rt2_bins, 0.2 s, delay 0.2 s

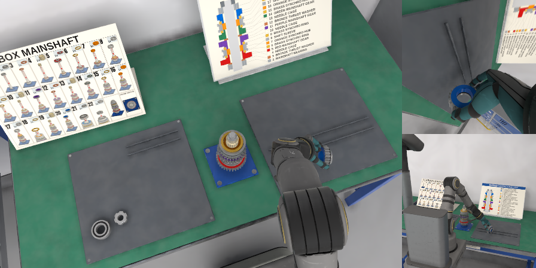R 389 -222 64, -45 -65 -61, 89 -30 -34, 40, tips 14 2 105, 12 73 105, 5 37 54. Base. Camera 151 165 983, 41 -9 -91, -31 -95 -5

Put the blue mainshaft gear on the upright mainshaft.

0 133 143 145 154 119 127 175 128 128 128 128 128 128 128 128 128 128 128 128
